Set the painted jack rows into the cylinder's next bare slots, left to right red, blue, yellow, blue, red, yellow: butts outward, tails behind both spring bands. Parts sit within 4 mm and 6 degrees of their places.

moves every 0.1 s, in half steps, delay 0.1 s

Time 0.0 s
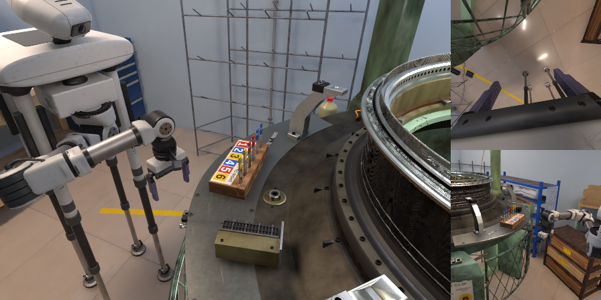C532 R448651430500600501430501428110e370606385

hold
R500494500
R500482500e500482500
R500466500e500464500
R500452500e500454500
R500448500e500454500
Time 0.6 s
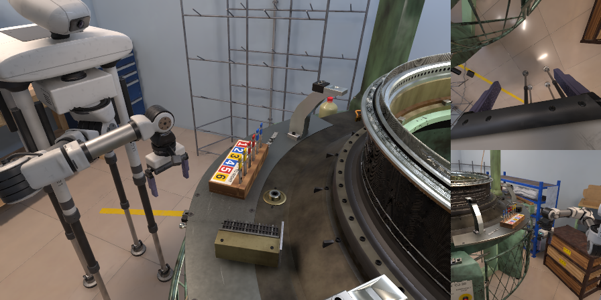C532 R448647429500600501430501428110e370602385

R500452500e500456500
R500458500e500458500
R500462500e500460500
R500468500e500462500
R500480500e500472500
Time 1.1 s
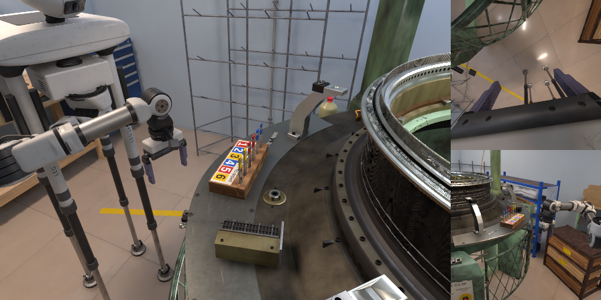C532 R448634429500600501430501428110e370590385

hold
hold
hold
hold
R501496503
R510488507498498495500
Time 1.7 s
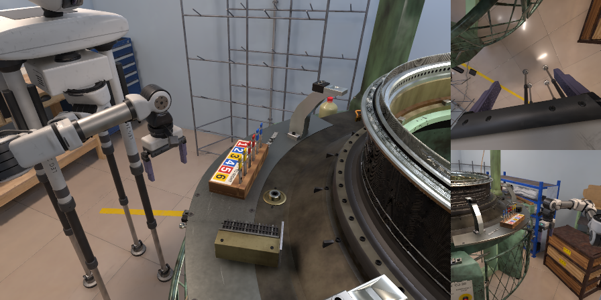C532 R448632429500600501430501428110e370587385

R522476514494496489500
R536456524488494482500
R547440533483490478500
R555432539483490473500
R559432540482488471500
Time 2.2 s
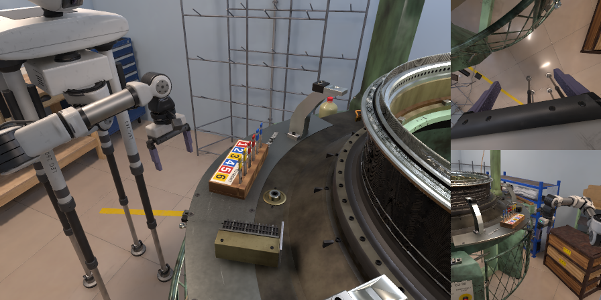C532 R455623434512599493434503425110e376580386

R561432541482488471500
R560432543482488471500
R560434543482490471500
R560438543482488471500e560466523
R560440543482488471500e568484518
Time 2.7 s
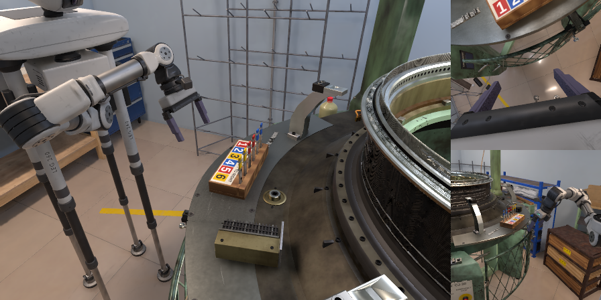C532 R469606444536591480442505419110e389567391

R560442543482488471500e565484521
R560446543480490470500e569490523
R559448545480488470500e563488525
R557452544482488471500e558488527
R556456543482488471500e561498526
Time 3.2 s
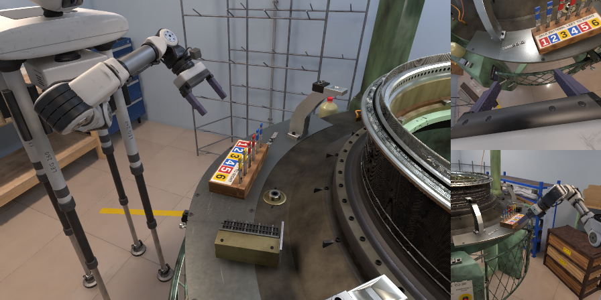C532 R487590457563572470453504412110e407562396

R551464539483490473500e553498524
R544472534486492477500e536490524
R531478524490494483500e523494516
R519486517494496489500e520504509
R510494507e512506503
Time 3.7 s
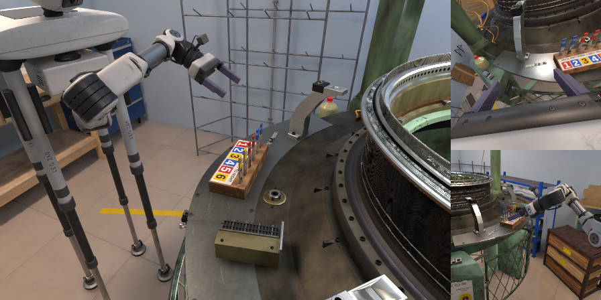C532 R499581466579552466461500408110e419561403

hold
hold
hold
B501498500
B505494500
B511487500
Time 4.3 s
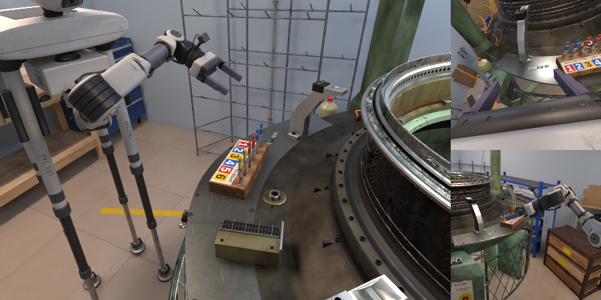C532 R501580467580550466461500408110e421561403

R499500497 B517479500
B522473500
B526468500
B529464500
B531461500
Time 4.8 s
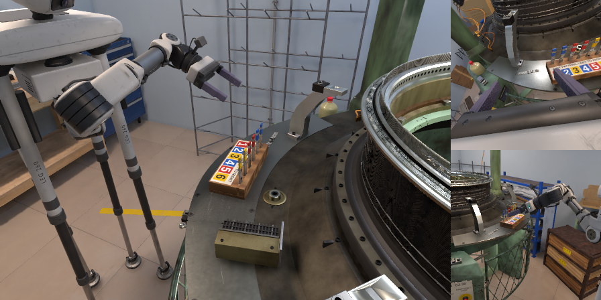C532 R499580452580550466461500408110e419561388

B532459500
B532459500
B531461500
B529464500
B526467500
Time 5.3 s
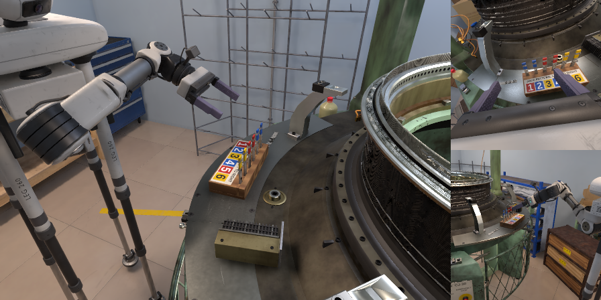C532 R496580428580550466461500408110e416561361

B522472500
B517478500
B512485500
B507492501
hold
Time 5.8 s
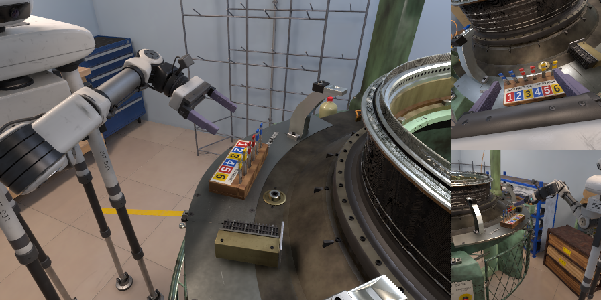C532 R494580408580550467461500408110e415561344

hold
hold
hold
hold
hold
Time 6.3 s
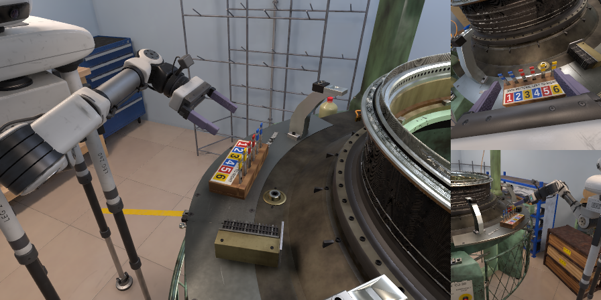C532 R495580407580550467461500408110e415561343

hold
R510508491500500500460
R520516483500500500460
R531524474500500500460
R534526471500498500460
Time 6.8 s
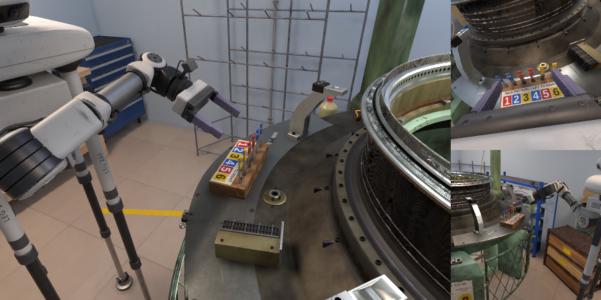C532 R497582405580550467461500408096e414562342

R531524474500498500460
R521516481500500500460
R510508491500500500464
hold
R500500500
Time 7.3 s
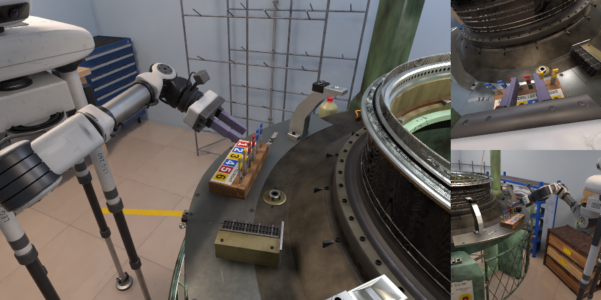C532 R503587400580550467462500408025e413566340

hold
R500502500
R505510498
R510518496498500499500
R513522495e508514497
R513522495498500499500
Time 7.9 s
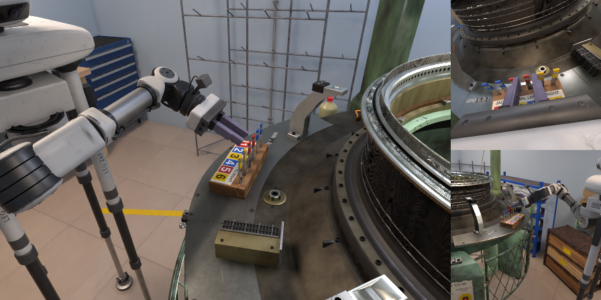C532 R505589399580549467462499408024e414567340

R510518496
R506512496
hold
hold
R500500500500500500476
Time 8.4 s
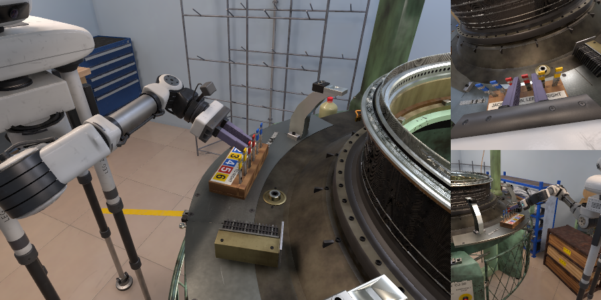C532 R506593398580549466462499408024e415569339

hold
hold
hold
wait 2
R500496500
R499480502
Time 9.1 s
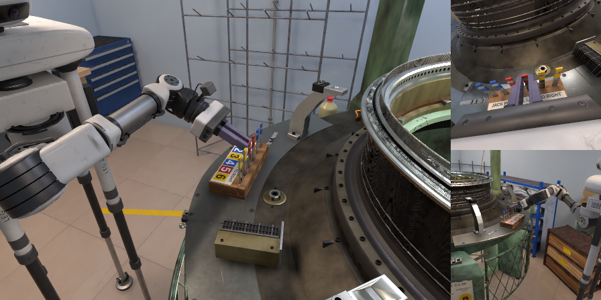C532 R506593398580549466462499408012e415569339

R500458500e498492504
R504430495499500497500e510508502
R514412488499498497500e508506501
R534420465498496495500e494504493
R556438444498492490500e482512486
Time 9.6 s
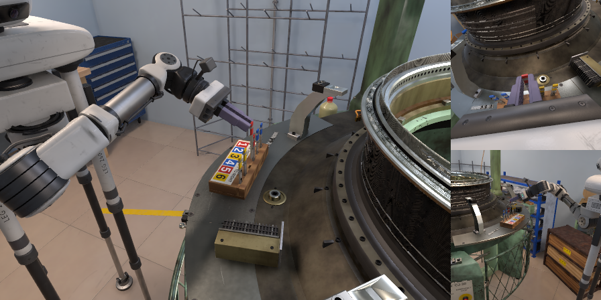C532 R508577396581548467463499407012e416569340

R571458426497490488500e481526479
R575470421497490486500e483534478
R577474422497490486500e491536481
R577476422497490488500e495536485
R578476422497490488500
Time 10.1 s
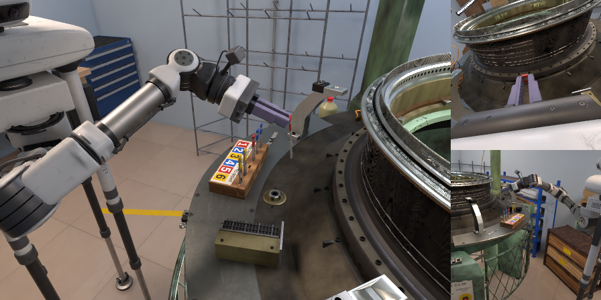C532 R527567376588539473471500404012e412575335

R581478426498490488500
R578480438498492490500
R572486452499494493500
R555492473
R536498487
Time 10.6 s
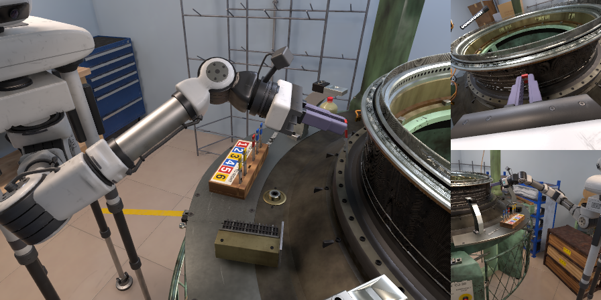C532 R547562359592532479477500403012e416580336

R519500495
hold
R502500501
hold
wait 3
R504502500
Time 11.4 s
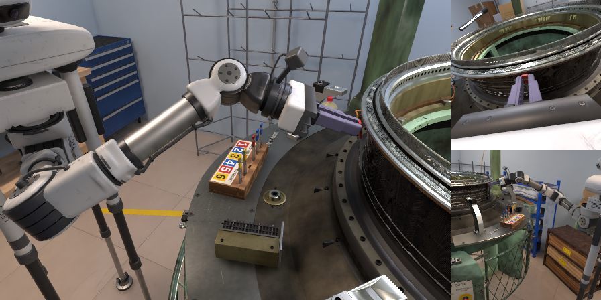C532 R550562358593531479478500403012e419580338

R508504497498502499500
R510506498
R510506498498502499500e509506504
R510504498e511508505
R508502497
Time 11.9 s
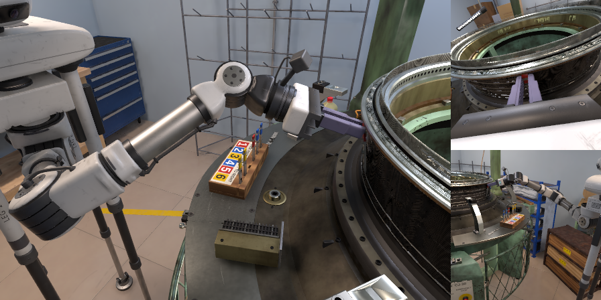C532 R552564357592531477476499403012e421580338

R505500498
R505498498
R504500500
R506500500499500502500
R506504500501500503500
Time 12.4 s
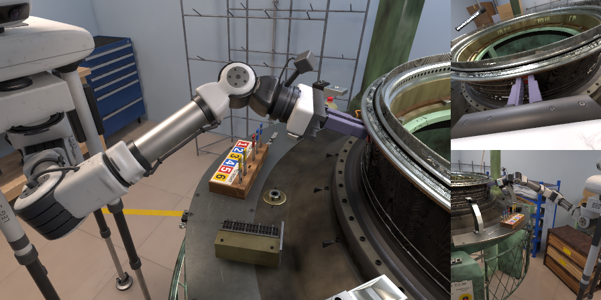C532 R554564357592531477476499403012e422581339

R507504499501500503500
R506508496500500504500
R506508496500500504500
R507508499500500504500
R506510500500500504500
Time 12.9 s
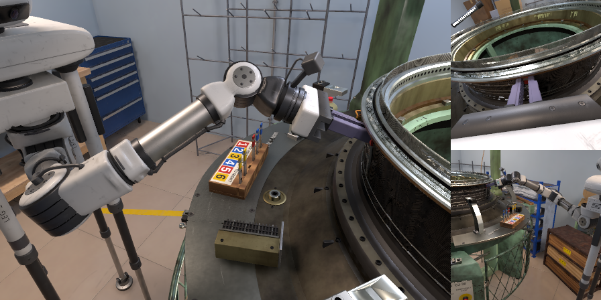C532 R556565356591534477476499403012e424580340

R504510500502500505500
R505510498
R504510500501500503500
R503512499500500504500
R503510499500500504500
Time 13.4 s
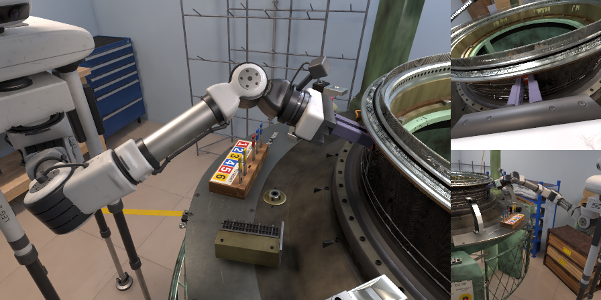C532 R557568356590538478476499403012e425580341

R501508498501500503500
hold
hold
hold
R500500500500500500513
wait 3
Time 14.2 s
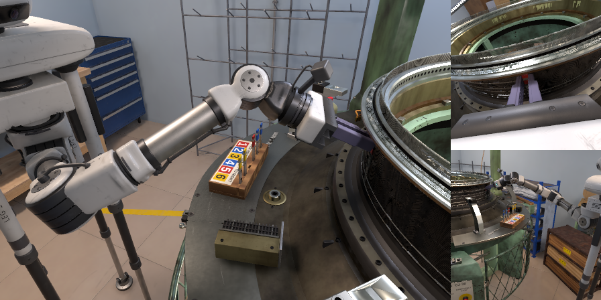C532 R557569356589540478477499403012e426581341

hold
hold
R497500501
R482500506
R463500510
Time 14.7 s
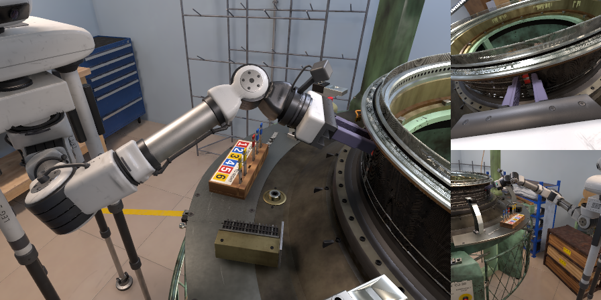C532 R557570356589540478477499403025e425581341

R442502525499502502500
R428506541501502503500e464496478
R430512562502504505500e479494489
R441518577502506505500e494488500
R450520587502508505500e507482509
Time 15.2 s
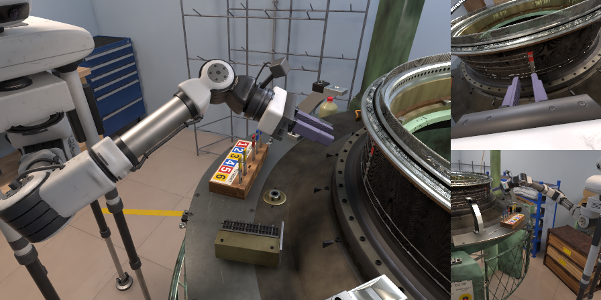C532 R541571367588542476474499403025e418580337

R453520591502508505500e516476518
R453518591502508505500e521476522
R452518588502508505500e526476526
R452518588503508508500e531476530
R452520588503506508500
